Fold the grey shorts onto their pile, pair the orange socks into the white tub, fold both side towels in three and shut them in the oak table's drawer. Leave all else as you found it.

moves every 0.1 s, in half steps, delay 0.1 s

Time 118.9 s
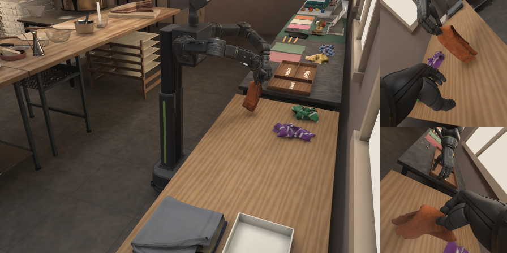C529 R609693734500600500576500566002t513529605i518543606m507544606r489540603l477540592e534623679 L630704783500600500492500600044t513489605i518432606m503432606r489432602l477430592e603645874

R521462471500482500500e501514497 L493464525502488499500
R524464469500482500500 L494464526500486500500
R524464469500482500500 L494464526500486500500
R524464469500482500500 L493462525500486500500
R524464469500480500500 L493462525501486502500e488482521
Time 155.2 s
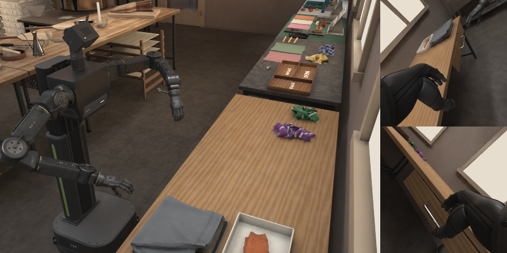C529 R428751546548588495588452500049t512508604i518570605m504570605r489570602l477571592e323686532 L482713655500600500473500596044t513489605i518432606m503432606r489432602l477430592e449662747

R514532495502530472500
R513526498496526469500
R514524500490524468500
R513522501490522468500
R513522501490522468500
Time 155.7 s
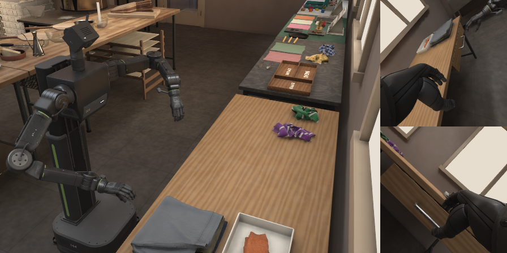C529 R432757544564575484573434482049t512508604i518570605m504570605r489570602l477571592e322704542 L482713655500600500473500596044t513489605i518432606m503432606r489432602l477430592e449662747

R514522500490522468500
R514522500490522468500
R514520500490520471500
R509514503494512480500
R504506502496506491500
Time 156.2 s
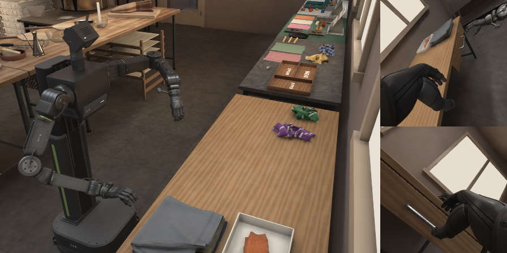C529 R435762543576557467552418477049t512508604i518570605m504570605r489570602l477571592e326719553 L482713655500600500473500596044t513489605i518432606m503432606r489432602l477430592e449662747

hold
hold
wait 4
R499500498
hold
hold
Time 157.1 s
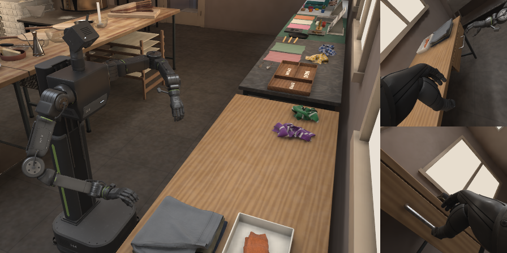C529 R436762543577553464548415477049t512508604i518570605m504570605r489570602l477571592e327721555 L482713655500600500473500596044t513489605i518432606m503432606r489432602l477430592e449662747

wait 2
R503500501
R506502498
R511504498
R512504496
R511506498
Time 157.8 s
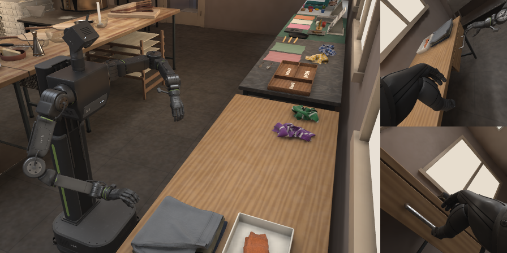C529 R437763542577553464548415478049t512508604i518570605m504570605r489570602l477571592e328721555 L482713655500600500473500596044t513489605i518432606m503432606r489432602l477430592e449662747

R511506498
R511506498
R511506498
R509506496
R511506498
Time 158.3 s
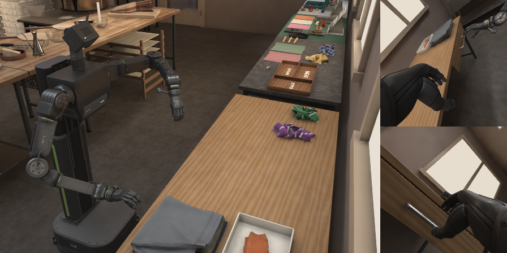C529 R440765542577553464548415477049t512508604i518570605m504570605r489570602l477571592e331723556 L482713655500600500473500596044t513489605i518432606m503432606r489432602l477430592e449662747

R511504498
R511504498
R511504498
R509506496
R511506495
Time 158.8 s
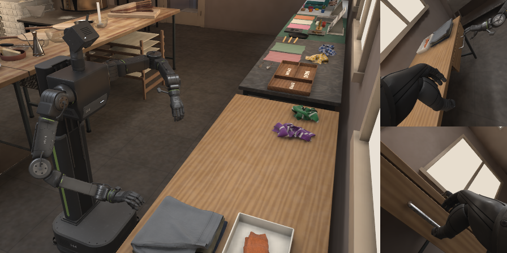C529 R443766541577553464548415478049t512508604i518570605m504570605r489570602l477571592e334724556 L482713655500600500473500596044t513489605i518432606m503432606r489432602l477430592e449662747

R511506495
R511506498
R511504498
R511504498
R511504498
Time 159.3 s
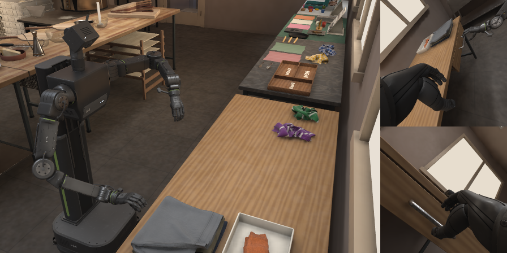C529 R445767540577553464548415477049t512508604i518570605m504570605r489570602l477571592e337725557 L482713655500600500473500596044t513489605i518432606m503432606r489432602l477430592e449662747

R511506498
R509506496
R509506496
R509506496
R509506496
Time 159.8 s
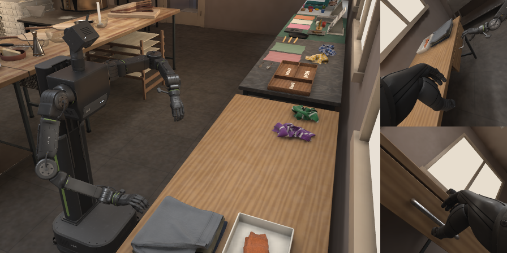C529 R448769539577553464548415477049t512508604i518570605m504570605r489570602l477571592e340725558 L482713655500600500473500596044t513489605i518432606m503432606r489432602l477430592e449662747

R509506496
R510506493
R511506495
R509506496
R509506496
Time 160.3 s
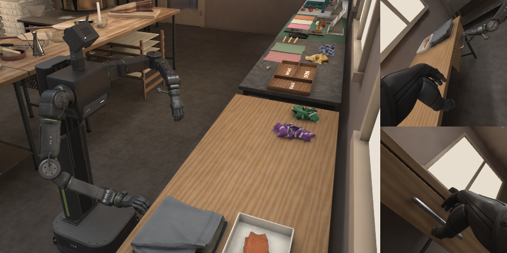C529 R451771538577553464548415478049t512508604i518570605m504570605r489570602l477571592e343726558 L482713655500600500473500596044t513489605i518432606m503432606r489432602l477430592e449662747

R508504494
R508504494
R508506494
R509506496
R508504497
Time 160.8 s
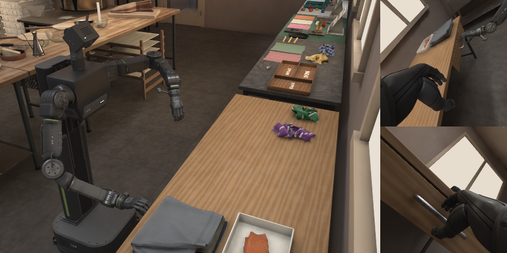C529 R453772537577553464548415478049t512508604i518570605m504570605r489570602l477571592e346726559 L482713655500600500473500596044t513489605i518432606m503432606r489432602l477430592e449662747

hold
hold
hold
Rt500505500i500495500m500496500r500495500l500495500
Rm500495500
Rt500505500i500495500m500495500r500495500l500495500
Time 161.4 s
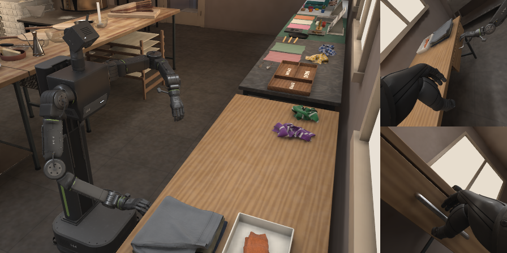C529 R454773537577553464548415477049t512509604i518570605m504570605r489570602l477571592e348727559 L482713655500600500473500596044t513489605i518432606m503432606r489432602l477430592e449662747

Rt500504500i500495500m500495500r500495500l500495500
Rt500504500i500495500m500495500r500495500l500494500
Rt500504500i500495500m500495500r500495500l500495500
Rt500504500i500495500m500495500r500495500l500495500
Rt500504500i500495500m500495500r500495500l500495500
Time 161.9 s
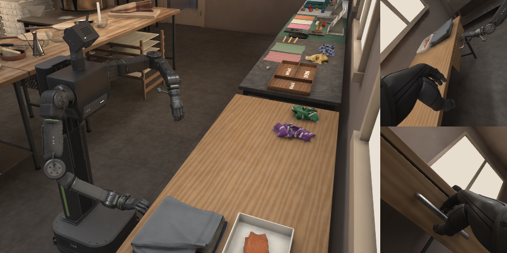C529 R454773537577553464548415478032t513516604i518561605m504561605r489561602l476561592e348727559 L482713655500600500473500596044t513489605i518432606m503432606r489432602l477430592e449662747

Rt500504500i500495500m500495500r500495500l500495500
Rt500504500i500495500m500495500r500495500l501495500
Rt500504500i500495500m500495500r500495500l501495500
Rt500505500i500495500m500495500r500495500l500495500
Rt500505500i500495500m500495500r500495500l500495500
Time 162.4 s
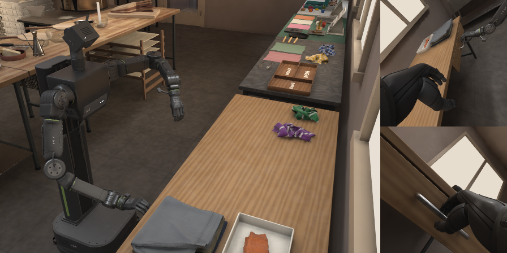C529 R454773537577553464548415478019t513522604i518553605m504553605r489553602l477554592e348727559 L482713655500600500473500596044t513489605i518432606m503432606r489432602l477430592e449662747

Rt500505500i500495500m500495500r500495500l500495500
Rt500505500i500495500m500495500r500495500l500495500
Rt500505500i500495500m500495500r500495500l500495500
Rt500505500i500495500m500495500r501500500l501500500
Rt500504499i500497499m500499499r501498499l501499500
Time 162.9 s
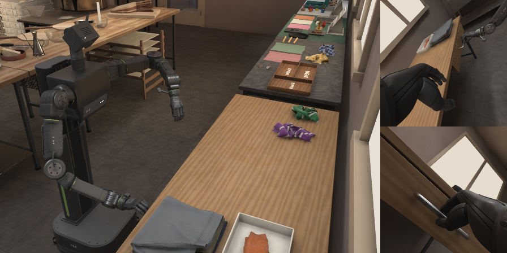C529 R454773537577553464548415478005t513529605i518546606m504546605r489547603l476547592e348726559 L482713656500600500473500596044t513489605i518432606m503432606r489432602l477430592e449662747

Rt501516494i499492496m500497498r501497499l501498499
Rt503526487i499486492m500495496r500496498l500498499
Rt504530484i499484492m500493496r500495498l500497499
Rt504528485r500495498
Rm500494497
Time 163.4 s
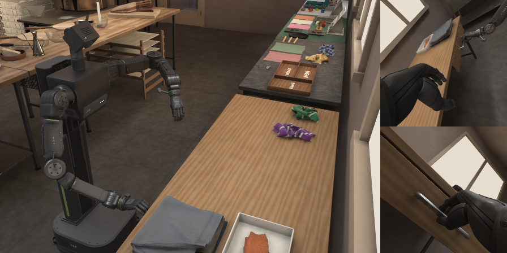C529 R454773536577553464548415478000t513533604i520543604m503543604r489546602l477547592e348727559 L482713655500600500473500596044t513489605i518432606m503432606r489432602l477430592e449662747

Ri499485493l501495499
Rr501495498
hold
R494494502
R491494504
R486496505
R481496508
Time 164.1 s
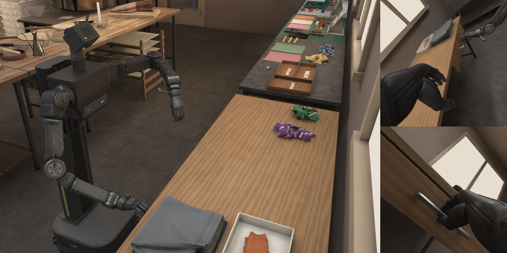C529 R454773536577553464548415478000t513533604i518543605m502542604r489545602l476547592e348727559 L482713655500600500473500596044t513489605i518432606m503432606r489432602l477430592e449662747

R476496511
R472494512
R470494513
R467496515
R463496516
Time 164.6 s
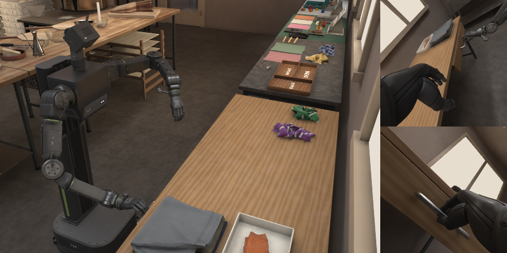C529 R451773538577553464549415478000t513533603i518543605m502542604r489545602l476547592e345726559 L482713655500600500473500596044t513489605i518432606m503432606r489432602l477430592e448662747

R458496519
R453496520
R450496522
R448496524
R447496525
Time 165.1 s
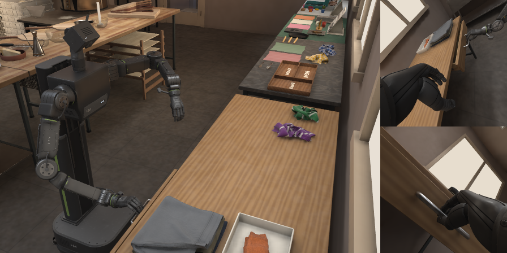C529 R444773541577553464549415478000t513533603i518543605m502542604r489545602l476548592e338726558 L482713655500600500473500596044t513489605i518432606m503432606r489432602l477430592e448662747

R445496526
R442496528
R440496529
R439496528
R439496528
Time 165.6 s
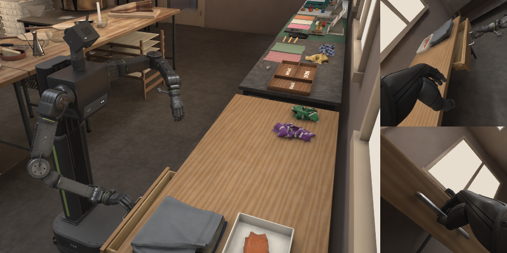C529 R434773546577553464549415478000t513533603i518543605m502542604r489545602l476548592e330724558 L482713655500600500473500596044t513489605i518432606m503432606r489432602l477430592e448662747

R440496529
R440496529
R440496529
R438496530
R438496530
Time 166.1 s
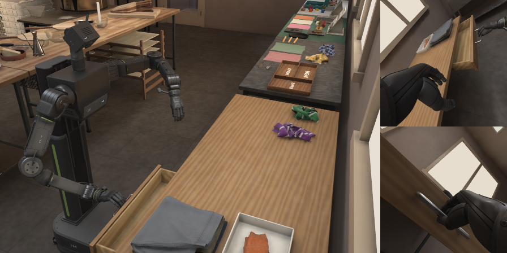C529 R422773551577553464548415478000t513533603i518543605m502542604r489545602l476548592e322721558 L482713655500600500473500596044t513489605i518432606m503432606r489432602l477430592e449662747

R440496529
R440496529
R446496527
R462496519
R479496512
